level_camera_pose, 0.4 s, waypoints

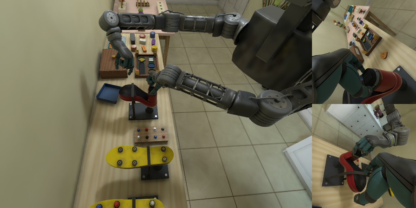R -133 534 608, -20 92 -34, 86 0 -51, 39, tips 15 9 124, 16 84 125, 6 43 74, -10 40 67. L 10 600 548, -39 92 -3, 8 1 -100, 25, tips 15 -19 124, 16 -74 125, 6 -43 73, -10 -40 65. Base. Camera 804, 5 80 60, 100 -6 0
R467633402480592466586500449039t500500500i500500500m500500500r500500500 L503650387461592497508501400025t500500500i500500500m500500500r500500500 B500500500

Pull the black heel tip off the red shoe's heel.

L503651387461592498507500400029i499499501m500500501r500500501
